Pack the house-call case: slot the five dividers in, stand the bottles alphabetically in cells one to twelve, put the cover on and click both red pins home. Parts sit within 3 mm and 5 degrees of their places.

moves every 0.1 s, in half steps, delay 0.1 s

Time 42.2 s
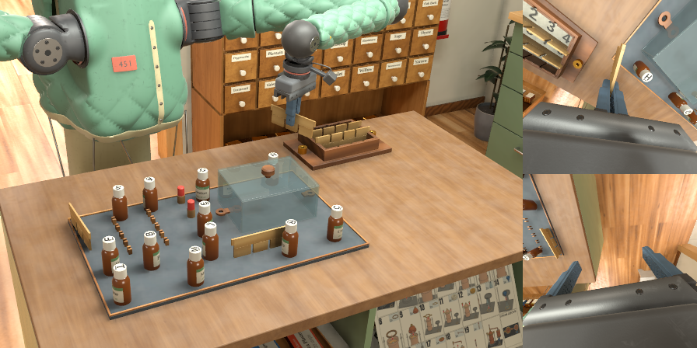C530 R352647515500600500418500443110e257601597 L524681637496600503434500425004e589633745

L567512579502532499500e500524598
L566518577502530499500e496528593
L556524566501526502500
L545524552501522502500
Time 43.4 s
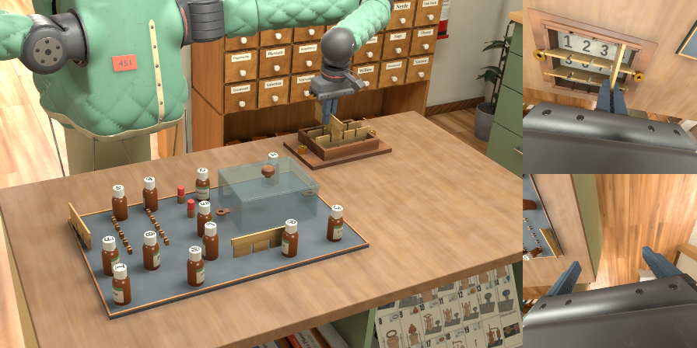C530 R352647514500600500418500443110e257601597 L546692662497600506412500453004e586643779

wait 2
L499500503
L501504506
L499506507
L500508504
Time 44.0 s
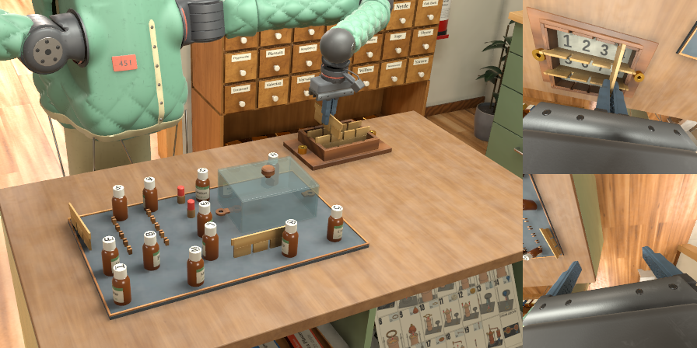C530 R352647515500600500418500443110e257601597 L546693662497600506412500453004e586643779

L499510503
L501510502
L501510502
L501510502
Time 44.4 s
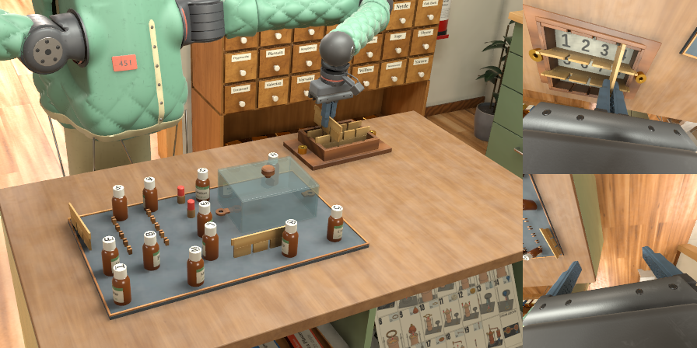C530 R352646515500600500418500443110e257601597 L546695662497600506412500453004e586644779

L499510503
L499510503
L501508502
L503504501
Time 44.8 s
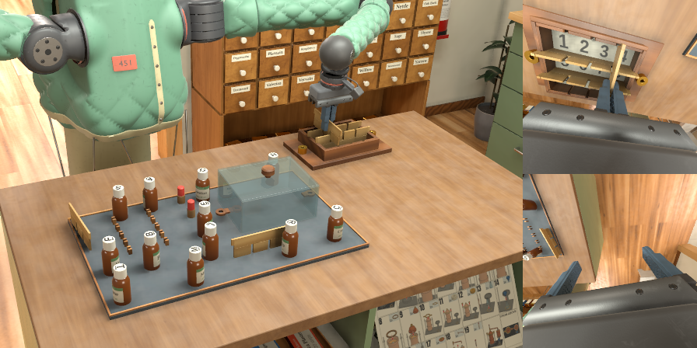C530 R352646515500600500418500443110e257601597 L545698662497600506412500453004e586645779

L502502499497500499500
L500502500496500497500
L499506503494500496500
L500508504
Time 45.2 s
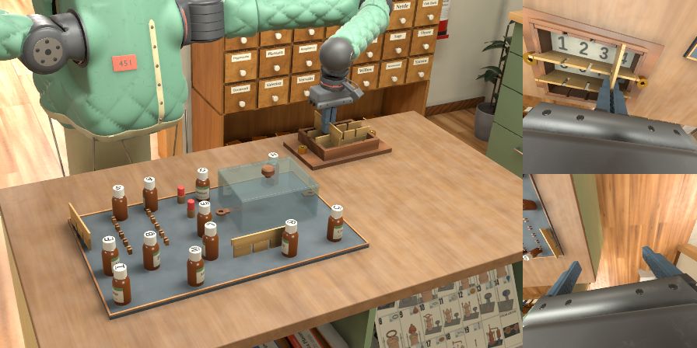C530 R352646515500600500418500443110e257601597 L546699662498600504412500452004e586645780

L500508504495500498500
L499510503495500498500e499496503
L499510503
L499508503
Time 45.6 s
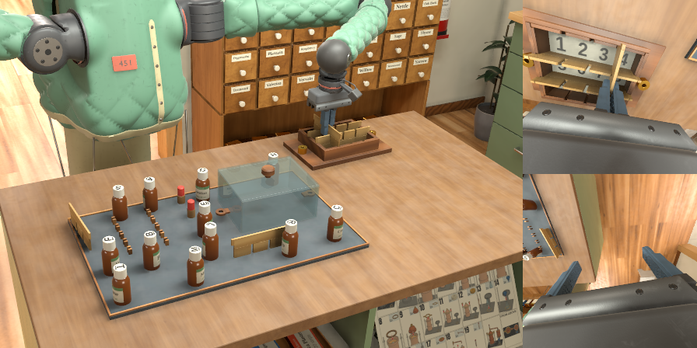C530 R352647515500600500418500443110e257601597 L546702662500600500412500453004e585645782

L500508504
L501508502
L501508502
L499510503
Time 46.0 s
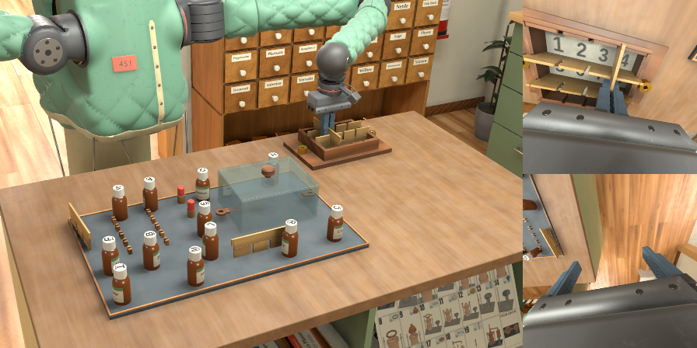C530 R352646515500600500418500443110e257601597 L546704662500600500412500453004e585646782

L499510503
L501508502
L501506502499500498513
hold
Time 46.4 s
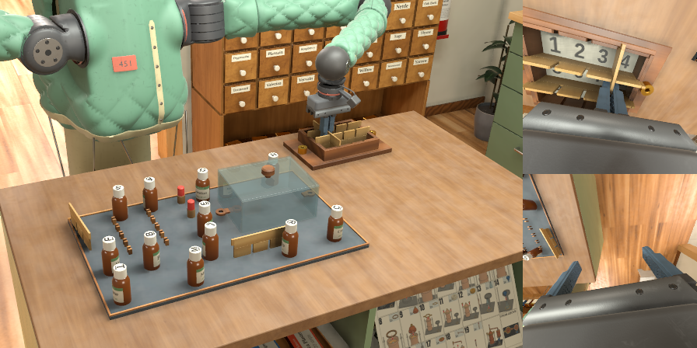C530 R352646515500600500418500443110e257601597 L546706662500600500412500453004e585646782

hold
hold
hold
hold
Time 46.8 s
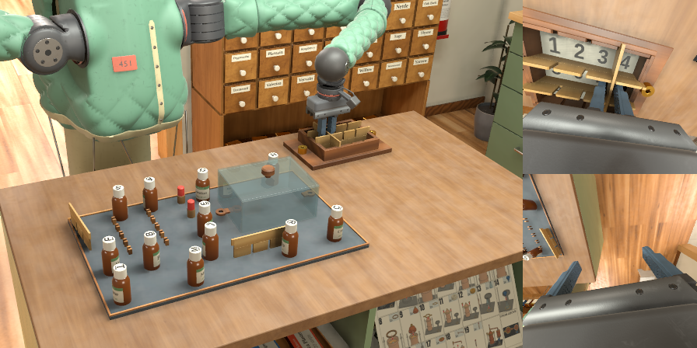C530 R352646515500600500418500443110e257601597 L546706662500600500412500453017e585646782

hold
hold
L501500502
hold
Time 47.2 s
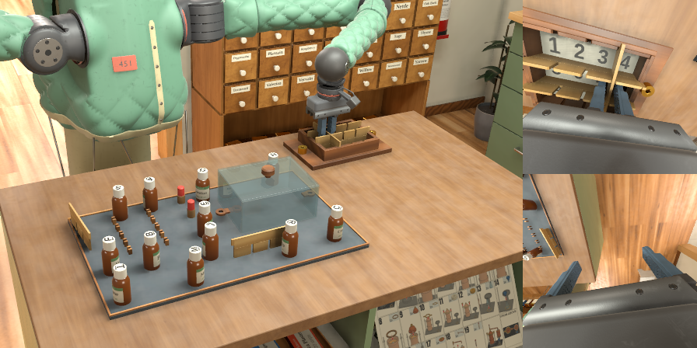C530 R352646515500600500418500443110e257601597 L546706662500600500412500453017e585646782

hold
hold
L499486503
L499474503
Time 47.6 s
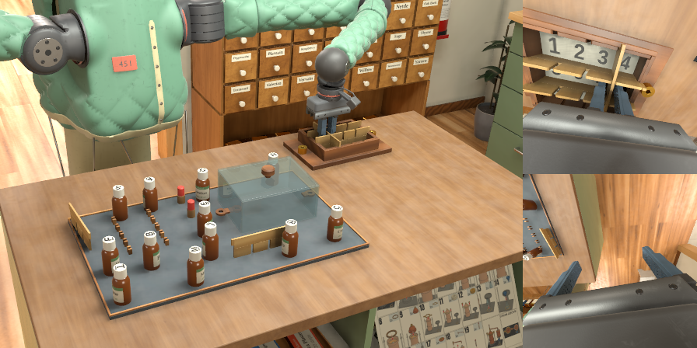C530 R352646515500600500418500443110e257601597 L546707662500600500412500453017e585646782

L501460502
L500450500500498500500
L497446488500494500500
L490450474501490502500
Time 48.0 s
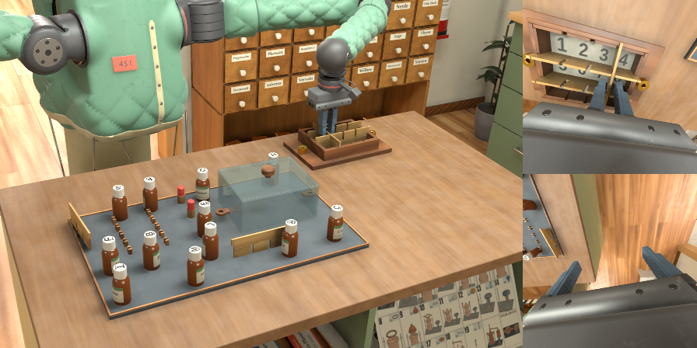C530 R352646515500600500418500443110e257601597 L545698662500600500413500452017e586644781

L486446460500486500500
L481444451500482500510e514470431
L478448444500478500500
L475454434500474500500
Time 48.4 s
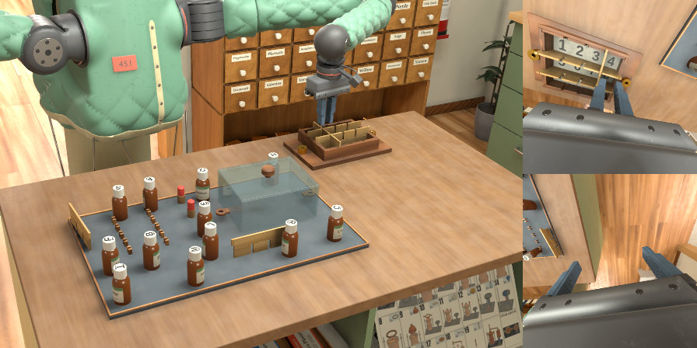C530 R352646514500600500418500443110e257600597 L542687652500600500419500442017e588638767

L470472419498470501500
L466484405498466501500e507476384
L464494402500462500500
L464496402500462500500
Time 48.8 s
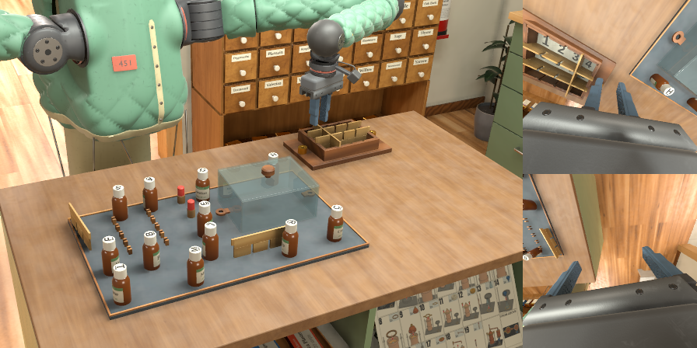C530 R352646515500600500418500443110e257601597 L536682636500600500432500427027e589634751

L464498402498462501500
L465498404497462499500e486484387
L465498404499464498500e480484383
L464496402500464500500e476490385
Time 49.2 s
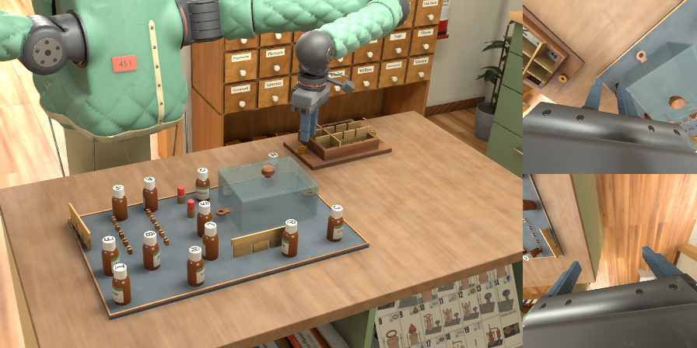C530 R352646514500600500418500443110e257601597 L528682612500600500459500409027e586630720

L464498402498462501500e472494389
L466498401497462499500e466490392
L467498403499462498500e462494392
L464498402498462501500e459498395
